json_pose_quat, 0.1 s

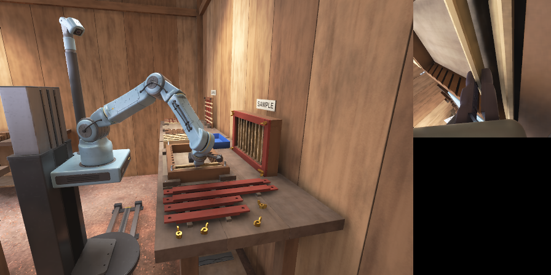R 540 -213 56, -1 64 -77, 1 -77 -64, 6. Base. Camera 406 -1053 391, 20 95 -23, 98 -21 0
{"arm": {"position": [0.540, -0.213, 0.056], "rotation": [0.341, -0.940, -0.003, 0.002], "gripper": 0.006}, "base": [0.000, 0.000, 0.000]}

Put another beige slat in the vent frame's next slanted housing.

{"arm": {"position": [0.540, -0.214, 0.056], "rotation": [0.341, -0.940, -0.004, 0.001], "gripper": 0.021}}
